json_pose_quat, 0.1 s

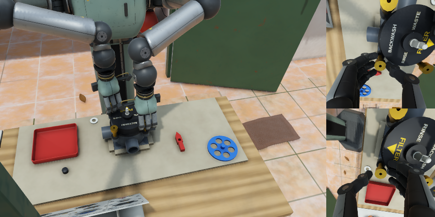R 433 -64 155, -1 -1 -100, 96 29 -1, 37, tips 0 -28 145, 23 26 147, 0 26 147, -23 26 147. L 551 56 156, -1 1 -100, -100 -3 1, 22, tips 0 20 145, 23 -15 146, 0 -20 146, -23 -15 146. Base. Camera 1189 -75 930, -65 20 -73, 25 97 4
{"right": {"position": [0.433, -0.064, 0.155], "rotation": [0.001, 0.594, 0.805, -0.009], "gripper": 0.037, "thumb": [0.000, -0.028, 0.145], "index": [0.023, 0.026, 0.147], "middle": [0.000, 0.026, 0.147], "ring": [-0.023, 0.026, 0.147]}, "left": {"position": [0.551, 0.056, 0.156], "rotation": [0.002, 0.719, -0.695, -0.007], "gripper": 0.022, "thumb": [0.000, 0.020, 0.145], "index": [0.023, -0.015, 0.146], "middle": [0.000, -0.020, 0.146], "ring": [-0.023, -0.015, 0.146]}, "base": [0.000, 0.000, 0.000]}

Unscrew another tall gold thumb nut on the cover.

{"right": {"position": [0.433, -0.063, 0.155], "rotation": [0.001, 0.593, 0.805, -0.009], "gripper": 0.027, "thumb": [0.000, -0.023, 0.145], "index": [0.023, 0.021, 0.147], "middle": [0.000, 0.020, 0.147], "ring": [-0.023, 0.021, 0.147]}, "left": {"position": [0.552, 0.055, 0.156], "rotation": [0.002, 0.719, -0.695, -0.008], "gripper": 0.020, "thumb": [0.000, 0.020, 0.144], "ring": [-0.023, -0.014, 0.146]}}
